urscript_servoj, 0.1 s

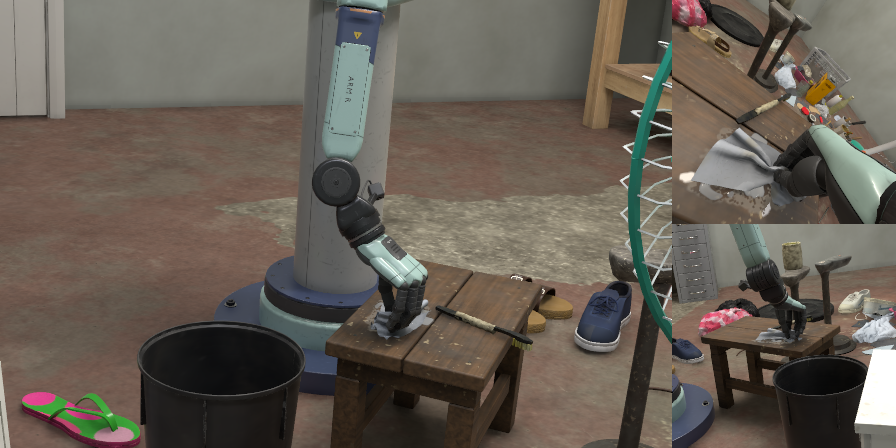R joints -28 109 -6 55 -83 -38 28, 428 297 285, -1 0 -100, -2 100 0, 0, tips 15 40 125, 22 52 126, 3 46 125, -13 47 121, -28 49 109. Camera 1919 831 995, -86 -38 -33, -42 90 7
servoj([-0.4823, 1.9040, -0.1125, 0.9633, -1.4486, -0.6647, 0.4904])
rq_move(255)
set_thumb([0.015, 0.040, 0.125])
set_index([0.022, 0.052, 0.126])
set_middle([0.003, 0.046, 0.125])
set_ring([-0.013, 0.047, 0.121])
set_little([-0.028, 0.049, 0.109])

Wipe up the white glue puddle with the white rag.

servoj([-0.4615, 1.8822, -0.0696, 1.0761, -1.3618, -0.6493, 0.3268])
set_thumb([0.019, 0.076, 0.105])
set_index([0.018, 0.029, 0.115])
set_middle([0.005, 0.038, 0.120])
